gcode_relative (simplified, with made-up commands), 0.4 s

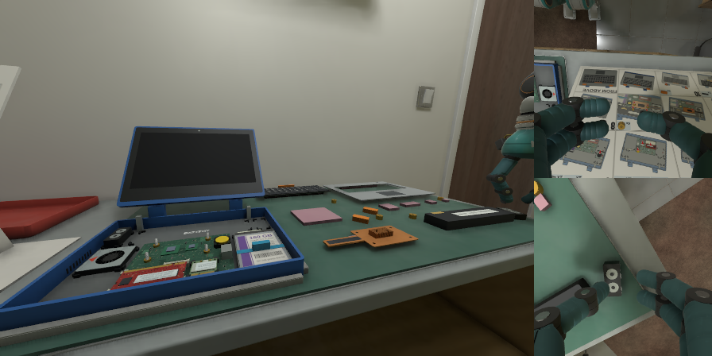R 414 -667 51, 0 -1 -100, -50 -87 1, 27, tips 0 -22 145, 12 22 146, -12 22 146. L 371 342 248, 0 1 -100, 1 100 1, 24, tips 0 22 129, 12 -20 131, -12 -20 130. Base. Camera 188 -24 164, 95 -25 -18, -25 -97 0

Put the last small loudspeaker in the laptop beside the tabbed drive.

T1 G91 G1 X7.5 Y8.1 Z-10.8 A0.0 B0.0 C-0.3 S27.5
T2 G91 G1 X0.0 Y0.0 Z0.0 A0.0 B0.0 C0.0 S24.3
